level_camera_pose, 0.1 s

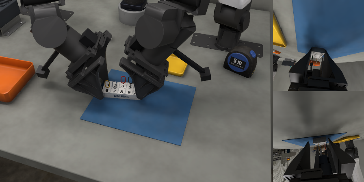R -81 446 492, 72 69 -8, 10 0 99, 60. L 15 447 484, -57 82 7, -12 1 -99, 39. Camera 465, 0 68 73, 100 0 0
R480611373572569492510500599060 L504612371443582507488501401039

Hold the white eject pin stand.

R480612373572569493510499599037 L504612371443582507488500401036
